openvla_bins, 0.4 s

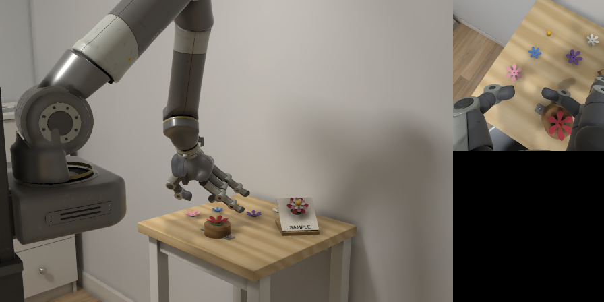R -73 136 1469, 14 75 64, 95 7 -29, 48, tips 0 -37 158, 30 124 158, 0 35 160, -30 123 158. Base. Camera 500, 0 -98 -20

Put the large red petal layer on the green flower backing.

124 128 135 121 128 130 80 128 128 128 128 128 128 128 128 128 128 128 128 128 128 128
